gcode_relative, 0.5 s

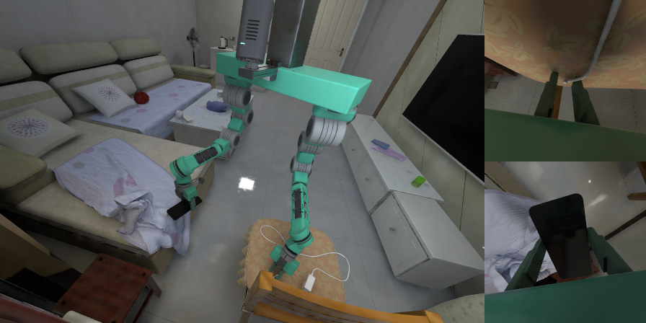R 419 -139 598, 0 0 -100, 0 100 0, 74. L 357 353 473, 62 -3 -78, 6 100 0, 25. Base. Camera 684 382 1334, -61 -48 -63, -67 74 9

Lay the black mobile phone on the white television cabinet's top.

T1 G91 G1 X0.0 Y0.0 Z0.0 A0.0 B0.0 C0.0 S64.9
T2 G91 G1 X-4.3 Y-3.7 Z44.2 A0.0 B1.5 C0.4 S25.8
